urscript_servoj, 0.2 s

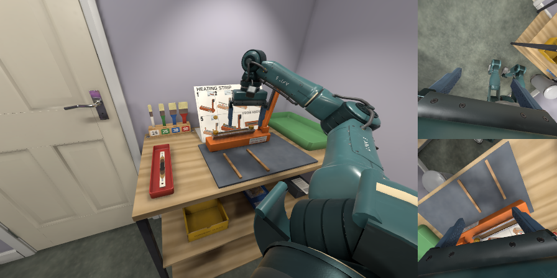R joints 134 81 -108 91 -83 115 53, 372 -500 175, 1 -1 -100, 66 75 0, 105. L joints -6 125 36 119 -46 94 -136, 309 279 220, 0 0 -100, 0 -100 0, 110. Torso joints 251. Base. Head -42 29. Camera 96 -61 385, 65 -58 -49, -67 -74 0
servoj([2.3440, 1.4097, -1.8811, 1.5938, -1.4431, 2.0141, 0.9177]) # right
rq_move(12) # right
servoj([-0.1006, 2.1850, 0.6329, 2.0745, -0.7989, 1.6446, -2.3739]) # left
rq_move(0) # left
set_torso([0.251])
set_base([0.000, 0.000, 0.0000])
set_head([-0.7360, 0.5138])

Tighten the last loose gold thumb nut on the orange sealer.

servoj([2.4647, 1.4150, -1.9832, 1.7171, -1.3595, 2.0097, 1.0479]) # right
rq_move(0) # right
servoj([-0.1009, 2.1859, 0.6336, 2.0737, -0.7983, 1.6446, -2.3739]) # left
set_base([0.000, 0.000, 0.0004])
